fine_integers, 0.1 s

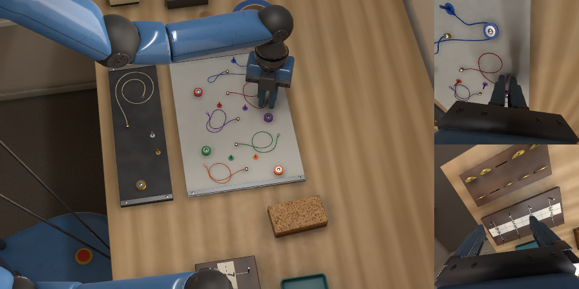R 481 -188 93, 0 0 -100, 0 100 0, 94. L 559 348 14, -2 -17 -98, 99 -12 0, 13. Base. Camera 538 -501 1372, -5 47 -88, 100 7 -2
48113,-18772,9289,36,31407,4,9400,55856,34772,1428,22564,20025,-1981,1252,0,0,0

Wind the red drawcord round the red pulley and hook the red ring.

48140,-18759,9272,36,31411,0,9400,55854,34765,1305,22655,19931,-1995,0,1,-1,1
